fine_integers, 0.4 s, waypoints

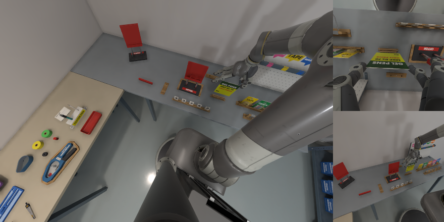R 569 36 217, 4 1 -100, -16 99 0, 113, tips 0 -72 176, 30 112 167, 0 65 178, -30 112 167. Base. Camera -11 185 816, 31 18 -93, 50 -87 0
56863,3616,21750,-2496,30927,68,11284,0,-7158,17618,3034,11221,16694,0,6456,17811,-3035,11244,16685,0,0,0

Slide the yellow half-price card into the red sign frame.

56839,3617,29222,-2492,30967,60,9804,0,-6194,17722,3034,9902,17512,0,5029,17828,-3034,9916,17510,-3,0,-1
